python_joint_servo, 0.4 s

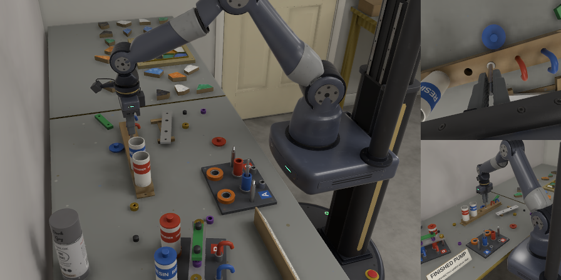R joints 14 49 68 0 63 -14, 587 -132 81, 0 0 -100, -1 -100 0, 9. Torso joints 420. Base. Camera 702 975 808, -25 -78 -57, -96 30 2
arm.servo_j([0.248, 0.855, 1.181, 0.002, 1.104, -0.243])
arm.gripper.move(0.009)
torso.move(0.420)
base.move(0.000, 0.000, 0.000)

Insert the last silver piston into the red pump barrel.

arm.servo_j([0.247, 0.843, 1.179, 0.002, 1.117, -0.243])
arm.gripper.move(0.000)
